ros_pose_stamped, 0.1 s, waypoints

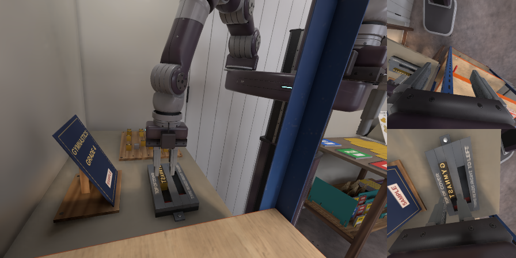R 472 -39 924, -1 0 -100, -92 39 0, 28. L 269 209 1111, 0 0 -100, 0 100 0, 94. Base. Camera 672 307 1166, -60 -74 -30, -79 60 11
right_pose: {position: {x: 0.4723, y: -0.0394, z: 0.9239}, orientation: {x: 0.553, y: -0.833, z: 0.000, w: 0.003}}
right_gripper: {position: 0.0280}
left_pose: {position: {x: 0.2689, y: 0.2090, z: 1.1108}, orientation: {x: 0.000, y: 1.000, z: 0.000, w: 0.001}}
left_gripper: {position: 0.0940}
base: {forward: 0.0000, left: 0.0000, turn_left: 0.000}

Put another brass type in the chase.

right_pose: {position: {x: 0.4649, y: -0.0759, z: 0.9250}, orientation: {x: 0.388, y: -0.921, z: -0.001, w: 0.004}}
left_pose: {position: {x: 0.2691, y: 0.2090, z: 1.1108}, orientation: {x: 0.000, y: 1.000, z: 0.000, w: -0.001}}
